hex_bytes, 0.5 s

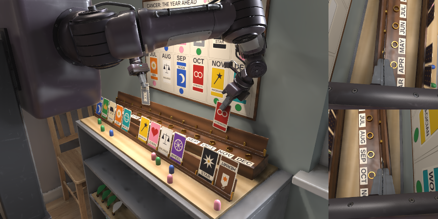R 227 336 895, -38 85 37, 70 1 71, 0. L -114 336 1248, 32 85 -43, -71 -9 -70, 0. Base. Camera 1428, -1 36 93, 100 2 0

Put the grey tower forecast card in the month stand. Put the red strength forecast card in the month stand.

7F5808810800800800FF08007FE808800800800FFF800800800
